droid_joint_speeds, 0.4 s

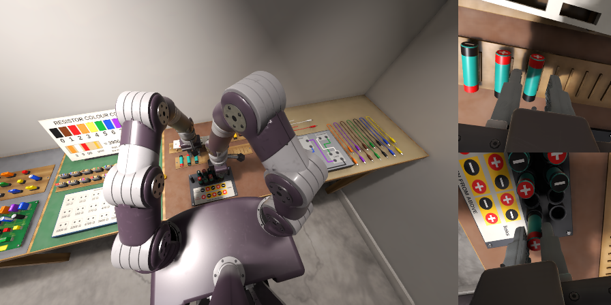R joints -32 15 24 123 -2 18 -57, 305 -41 88, 0 -1 -100, 100 1 0, 17. L joints -16 44 7 100 1 29 17, 460 71 46, 0 0 -100, 2 -100 0, 30. Torso joints 731. Base. Camera 9 -15 742, 51 -11 -85, -22 -98 0

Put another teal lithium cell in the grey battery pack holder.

[0.00, 0.06, 0.04, -0.02, -0.01, -0.07, 0.01, 0.86, -0.01, 0.05, 0.02, -0.02, -0.04, -0.05, 0.03, 0.68, 0.000, 0.000, 0.000, 0.000]
